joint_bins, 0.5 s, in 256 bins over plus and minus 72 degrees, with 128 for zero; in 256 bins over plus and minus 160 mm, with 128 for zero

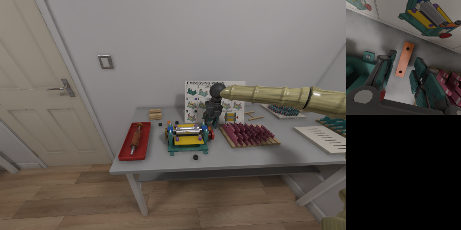R joints 118 52 64 106 105 82 49, 723 -273 45, 1 -1 -100, 1 -100 1, 40. Torso joints 463. Base. Camera 139 -4 511, 83 -3 -55, -4 -100 0

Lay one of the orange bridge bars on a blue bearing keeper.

126 128 127 128 126 126 127 91 128 128 128 128
